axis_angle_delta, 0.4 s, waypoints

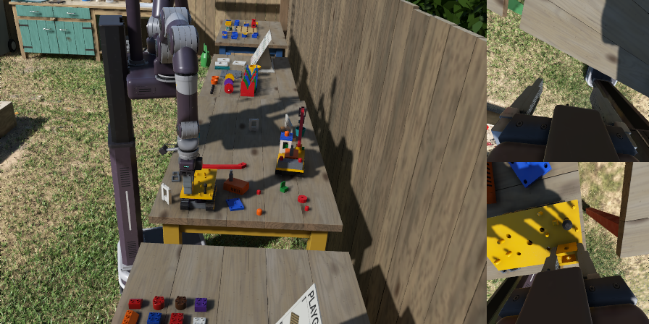R 67 -505 898, 0 2 -100, -29 -96 -2, 36. L 207 514 1071, 0 0 -100, 0 -100 0, 94. Base. Camera -118 -1798 1677, 25 85 -46, 96 -26 4

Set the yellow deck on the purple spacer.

right position: 0.0 -0.1 -0.2; rotation: -0.62 -0.42 0.67 0.2; gripper: 0.0
left position: 0.0 0.0 0.0
base: 0.0 0.0 0.0
